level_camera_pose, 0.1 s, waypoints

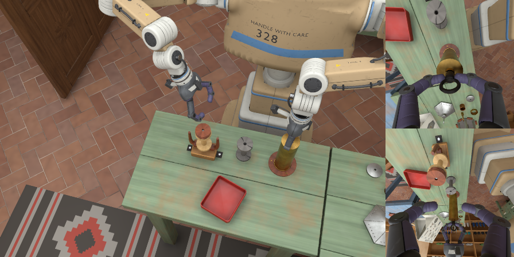R -17 1041 616, 43 88 -21, 43 0 90, 43, tips 0 -30 130, 0 29 131. L 246 1087 526, 0 100 0, 48 0 88, 16, tips 0 17 130, 0 -16 131. Base. Camera 1292, -5 88 47, 100 6 0
R496760404543588479543500590043t500500500i500500500 L561772381500600500548500588016t500500500i500500500 B500500500

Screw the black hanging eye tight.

R496760404542588480543500590043 L561772381500600500552500586000t500499500i500503500 B501500500
